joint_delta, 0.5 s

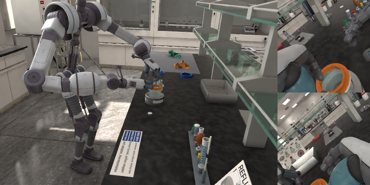R joints 25 51 -37 113 51 -14 76, 629 -108 979, 17 94 -30, 98 -18 -1, 51, tips 22 22 153, 30 94 155, 6 94 155. L joints 62 39 -69 118 26 -76 61, 629 24 952, 7 -4 -100, -97 21 -7, 14, tips 24 -33 134, 26 -80 135, 9 -55 83. Torso joints 547. Base. Camera 1139 -1455 1512, -36 85 -39, 92 40 3

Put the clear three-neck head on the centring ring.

R653410386504473297442501t500500500i500500499m500500500 L464576690357998687104528t497519517i496480513m500500509 B500500500
